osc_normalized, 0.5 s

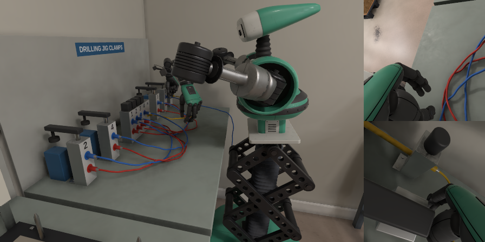R 577 -376 962, 2 37 -93, -15 -92 -37, 8, tips 13 37 123, 23 60 126, 7 59 125, -10 43 56, -22 42 51. L 342 140 1007, 23 -14 -96, 69 -67 26, 25, tips 15 -27 124, 24 -67 125, 6 -67 125, -10 -40 66, -21 -39 59. Base. Camera 141 968 1310, 23 -91 -35, -97 -25 0

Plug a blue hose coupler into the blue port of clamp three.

[0.082, 0.038, 0.025, 0.005, -0.048, 0.043, 1.00, 0.004, 0.008, -0.004, 0.002, -0.006, -0.003, 0.000, 0.000, 0.000, 0.000, 0.000, 0.000, 0.000, 0.000, 0.000, 0.000, 0.000, 0.000, 0.000, 0.000, 0.000, 0.49, 0.000, 0.000, 0.000, 0.000, 0.000, 0.000, 0.000, 0.000, 0.000, 0.000, 0.000, 0.000, 0.000, 0.000, 0.000, -0.003, -0.001, -0.003]
